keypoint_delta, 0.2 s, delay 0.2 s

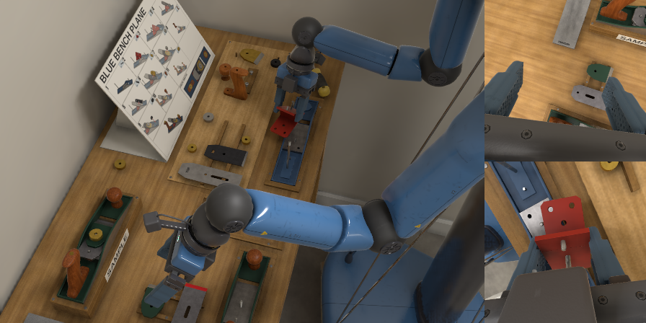R 119 1184 1061, -16 94 -30, -84 3 54, 53. L -147 979 487, -56 82 -11, 10 20 97, 94. Base. Camera 1269, 0 80 60, 100 0 0

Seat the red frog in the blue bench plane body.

R520508493510496502512492459 L501500500 B500500500
